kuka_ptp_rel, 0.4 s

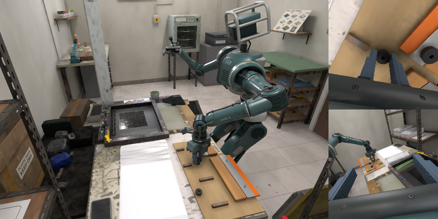R joints 45 41 -1 91 -55 88 -42, 467 -229 375, 7 100 -7, 100 -8 -5, 110. L joints 26 99 -53 106 90 -63 140, 313 512 30, 0 1 -100, -77 -64 -1, 25. Torso joints 364. Base. Camera 406 1254 701, 7 -88 -47, -100 -7 -2

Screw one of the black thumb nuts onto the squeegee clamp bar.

R: PTP_REL {A1 -0.08, A2 0.03, A3 0.07, A4 0.04, A5 0.04, A6 0.01, A7 -0.02}
L: PTP_REL {A1 4.72, A2 11.29, A3 -4.18, A4 7.76, A5 6.18, A6 1.53, A7 3.96}
L: GRIP(0.0)
